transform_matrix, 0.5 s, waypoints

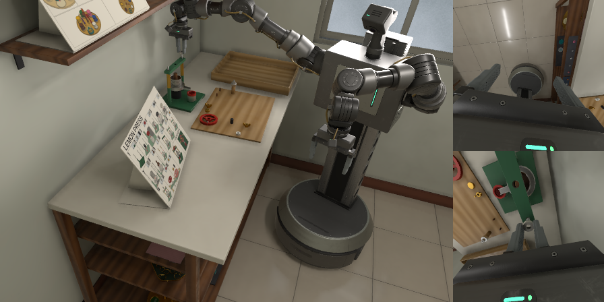R 297 -860 242, 0 0 -100, 23 -97 0, 21. L 607 102 234, 0 0 -100, 0 -100 0, 110. Base. Camera 1576 373 1001, -64 -46 -62, -61 79 5
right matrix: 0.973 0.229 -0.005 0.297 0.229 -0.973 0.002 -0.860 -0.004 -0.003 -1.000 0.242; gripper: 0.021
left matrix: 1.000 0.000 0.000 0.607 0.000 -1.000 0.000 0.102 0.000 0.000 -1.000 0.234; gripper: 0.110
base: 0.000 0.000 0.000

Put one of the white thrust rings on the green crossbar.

right matrix: 0.973 0.230 0.004 0.297 0.230 -0.973 0.004 -0.860 0.005 -0.003 -1.000 0.218; gripper: 0.000
base: 0.000 0.000 -0.001
